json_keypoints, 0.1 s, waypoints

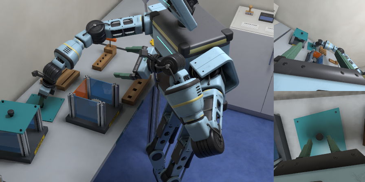R 649 -267 57, 31 -19 -93, -53 -85 0, 50. L 377 196 530, 61 -73 -29, -63 -68 39, 110. Base. Camera 792 1301 1325, -31 -72 -62, -93 37 3
{"right": {"points": [612.2, -243.8, 168.7, 667.5, -237.3, 56.9, 630.3, -296.1, 56.8]}, "left": {"points": [304.0, 284.1, 564.8, 336.7, 151.9, 555.1, 418.1, 239.8, 504.6]}, "base": [0.0, 0.0, 0.000]}

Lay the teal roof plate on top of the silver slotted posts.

{"right": {"points": [616.2, -246.0, 157.8, 671.4, -239.7, 45.9, 634.0, -298.3, 45.7]}, "left": {"points": [304.2, 285.1, 565.2, 336.5, 152.8, 555.6, 418.2, 240.4, 505.0]}, "base": [0.3, -0.6, 0.000]}
